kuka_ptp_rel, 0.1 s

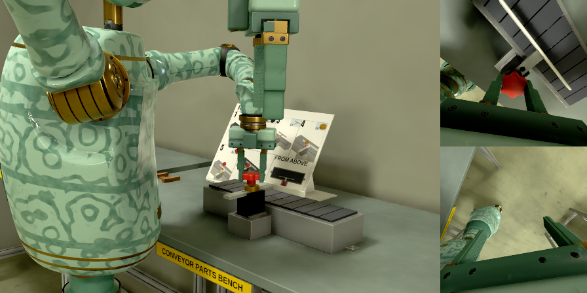R joints 22 130 -11 102 164 -109 37, 322 -497 390, 0 0 -100, 0 -100 0, 110. L joints 107 43 -109 128 -117 91 -46, 361 157 146, 0 0 -100, 97 -24 0, 40. Torso joints 355. Base. Camera 260 -1065 442, 2 98 -18, 100 -2 2

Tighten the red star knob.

L: PTP_REL {A1 1.18, A2 -0.35, A3 -1.34, A4 -0.01, A5 0.90, A6 -1.28, A7 -12.06}
L: GRIP(1.1)
